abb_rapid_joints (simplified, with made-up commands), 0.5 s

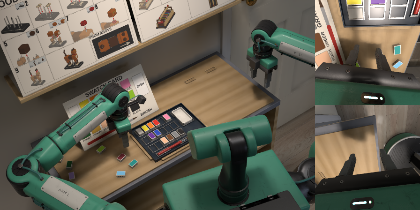R joints 112 57 -100 97 -77 97 -66, 587 -359 120, -1 0 -100, -97 -26 1, 60. L joints 93 42 -84 106 94 -97 -22, 558 181 56, 0 0 -100, -100 -5 0, 41. Torso joints 439. Base. Camera -605 333 1331, 70 -17 -70, -31 -95 -8
T_ROB_R: MoveAbsJ [111.7,57.3,-100.0,96.7,-77.1,97.0,-65.7], v10, fine, tool0;
T_ROB_R: g_MoveTo 59.9;
T_ROB_L: MoveAbsJ [92.9,42.2,-83.6,106.4,94.2,-97.4,-22.3], v10, fine, tool0;
T_ROB_L: g_MoveTo 40.9;
Set_torso [439.2];
Set_base [0.0,0.0,0.0];

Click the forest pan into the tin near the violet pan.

T_ROB_R: MoveAbsJ [111.7,57.3,-100.1,96.6,-77.2,97.0,-65.7], v10, fine, tool0;
T_ROB_L: MoveAbsJ [91.8,55.8,-82.9,107.6,93.6,-98.0,-45.5], v300, fine, tool0;
Set_base [0.0,-0.2,0.0];
